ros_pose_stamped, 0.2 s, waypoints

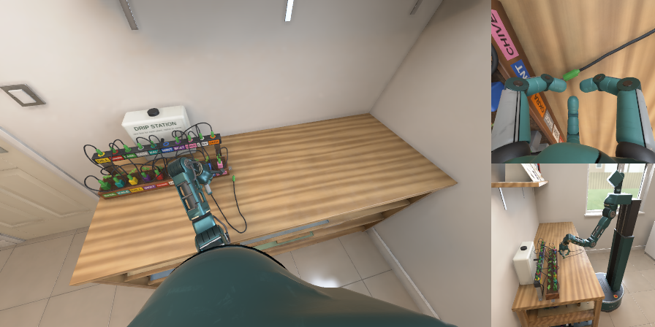R 546 68 36, 0 0 -100, -76 64 0, 24, tips 0 -20 136, 18 10 136, -18 10 136. Base. Camera 105 -18 710, 62 -15 -77, -24 -97 0
pose: {position: {x: 0.5455, y: 0.0679, z: 0.0364}, orientation: {x: 0.422, y: -0.907, z: 0.001, w: 0.003}}
gripper: {position: 0.0241}
thumb: {thumb_x: 0.0000, thumb_y: -0.0205, thumb_z: 0.1365}
index: {index_x: 0.0176, index_y: 0.0101, index_z: 0.1363}
middle: {middle_x: -0.0176, middle_y: 0.0102, middle_z: 0.1363}
base: {forward: 0.0000, left: 0.0000, turn_left: 0.000}

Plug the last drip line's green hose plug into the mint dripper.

pose: {position: {x: 0.5450, y: 0.0676, z: 0.0363}, orientation: {x: 0.423, y: -0.906, z: 0.002, w: 0.001}}
gripper: {position: 0.0244}
thumb: {thumb_x: 0.0000, thumb_y: -0.0204, thumb_z: 0.1366}
index: {index_x: 0.0172, index_y: 0.0101, index_z: 0.1365}
middle: {middle_x: -0.0172, middle_y: 0.0102, middle_z: 0.1365}
base: {forward: 0.0001, left: 0.0000, turn_left: 0.000}
